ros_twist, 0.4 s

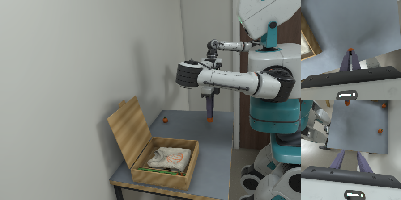R 382 -284 172, 7 43 -90, 100 1 8, 50. L 322 42 113, 5 -2 -100, -14 -99 1, 8. Base. Camera 125 1075 609, 43 -84 -34, -90 -40 -14

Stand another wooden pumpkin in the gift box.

right_twist: {linear: {x: 0.000, y: 0.000, z: 0.000}, angular: {x: 0.00, y: 0.00, z: 0.00}}
right_gripper: {position: 0.050}
left_twist: {linear: {x: 0.053, y: 0.167, z: 0.014}, angular: {x: 0.00, y: 0.00, z: 0.11}}
left_gripper: {position: 0.006}
cmd_vel: {linear: {x: 0.000, y: 0.000}, angular: {z: 0.000}}
